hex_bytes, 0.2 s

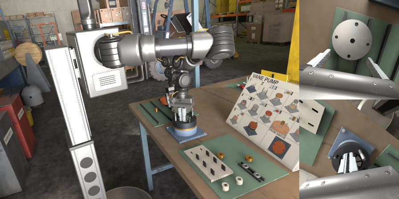R 116 484 924, 0 100 0, -91 0 42, 5. L 127 535 1240, 9 97 -23, -93 0 -36, 110. Base. Camera 575, -4 37 93, 99 11 0

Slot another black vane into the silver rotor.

800800804800800800DE5800800800800800800000800800800
